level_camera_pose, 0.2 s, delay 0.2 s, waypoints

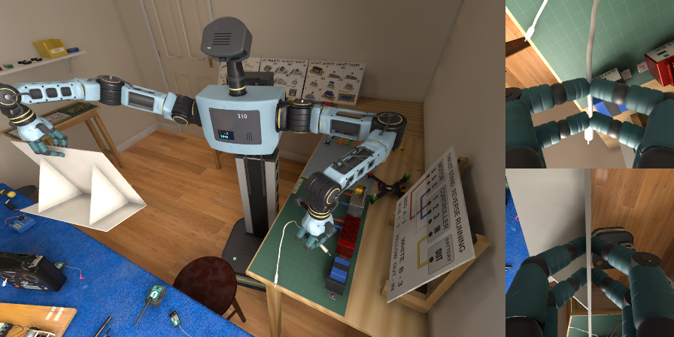R -705 409 675, 5 99 17, 28 -17 94, 0, tips 19 -6 130, 19 6 130, -19 6 130, -19 -6 130. L 139 635 425, -1 100 -1, 84 1 54, 0, tips 19 6 108, 19 -7 108, -19 -6 108, -19 6 108. Base. Camera 800, -5 62 78, 100 8 0
R324602419505599517528483594000t500500500i500500500m500500500r500500500 L535659356499600499584501554000t500500500i500500500m500500500r500500500 B500500500

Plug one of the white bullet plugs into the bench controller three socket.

R324602419505598518527482594001t500526484i500460461m500460457r500540464 L539646353500600500580500560000t500495497i500508494m500507494r500494495
